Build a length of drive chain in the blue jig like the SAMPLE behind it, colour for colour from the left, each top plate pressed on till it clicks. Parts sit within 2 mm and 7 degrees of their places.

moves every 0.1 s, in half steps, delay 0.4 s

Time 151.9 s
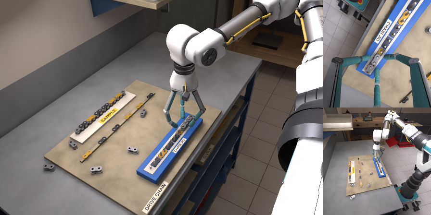C540 R515655421501600500414501551041t500473699i524514700m477513700e600559445

R388504571501484503500
R391518570501484503500
R396530567501484503500
R415534553501486503500
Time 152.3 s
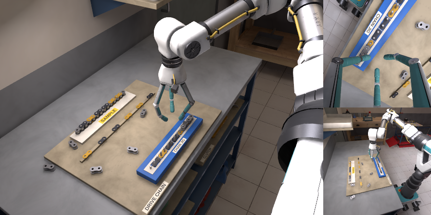C540 R505652428501600500411501545041t500473699i524514700m477513700e591556445

R438530537502488501500
R464518521
hold
hold
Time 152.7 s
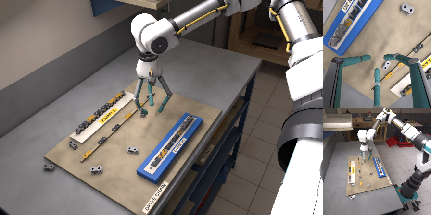C540 R487655439501600499407501537041t500473699i524514700m477513700e575554444

hold
hold
R501508498t500502500i497498500m503499500e501514506
R503518499501500503500t500504500i496497500m505497500
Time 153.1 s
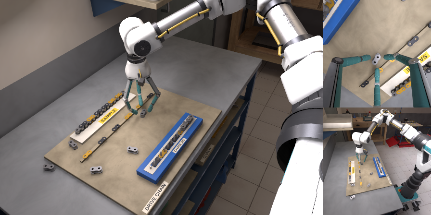C540 R479659444501600499405501533041t500473699i524514700m477513700e566555444

R503526499t500504500i496497500
R501526498t500504500i496497500m504497500
R501520498t500504500i495498500m504497500
R499512497t500504500i495498500m505497500
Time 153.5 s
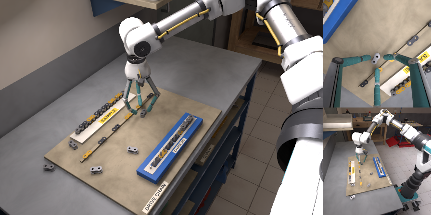C540 R479660444500600500405500532038t500474699i522513700m478513700e566556444

Rt500504500i495498500m505498500
Rt500504500i496497500m505498500
Rt500504500i496497500m505498500
Rt500499500i495497500
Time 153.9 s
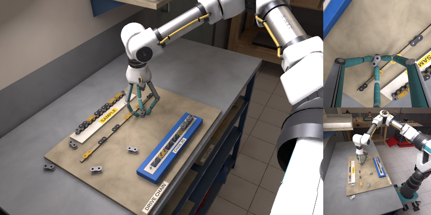C540 R479664445499600500405499532026t500480699i517510700m484509700e566558445

Rt500499500i500499500m506497500
Rt500504499i495497498m506497498
Rt500509498i494495497m505497498
hold
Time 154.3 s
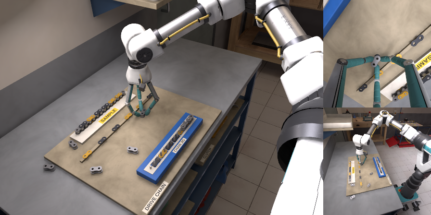C540 R479664445499600500405499532019t500483700i513508700m487507700e566558445

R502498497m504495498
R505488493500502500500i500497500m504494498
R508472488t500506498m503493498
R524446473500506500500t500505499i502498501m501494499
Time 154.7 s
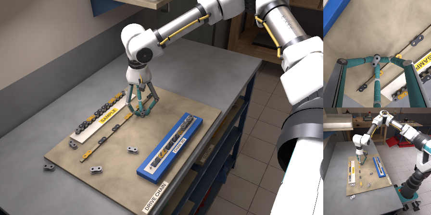C540 R479664445499600500405499532013t500483699i509506699m490507699e566558445

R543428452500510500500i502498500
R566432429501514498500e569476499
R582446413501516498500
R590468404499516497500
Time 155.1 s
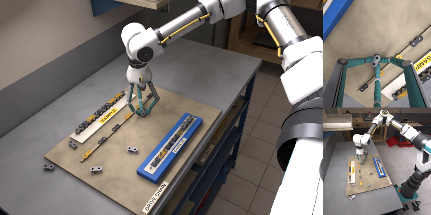C540 R480663444499600500406499533012t500484699i508506699m491507699e567558445

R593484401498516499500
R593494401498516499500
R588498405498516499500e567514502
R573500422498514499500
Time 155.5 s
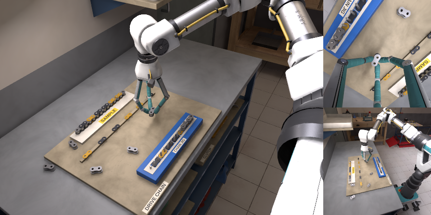C540 R490653433499600500408499540013t500483700i509505699m490507699e576553444

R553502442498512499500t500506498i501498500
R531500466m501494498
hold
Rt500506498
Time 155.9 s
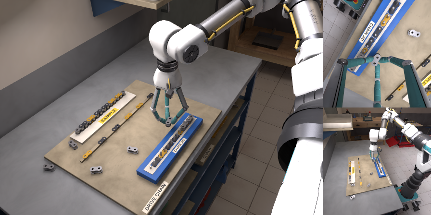C540 R504652418499600500412499548013t500483700i509505699m490507699e588553444

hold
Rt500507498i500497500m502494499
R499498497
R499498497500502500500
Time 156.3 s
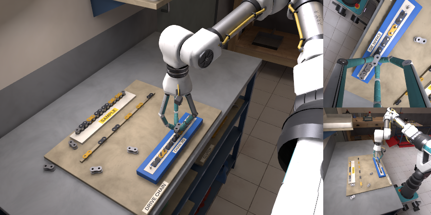C540 R510652413500600500414500552013t500483700i509505699m490506699e592554444

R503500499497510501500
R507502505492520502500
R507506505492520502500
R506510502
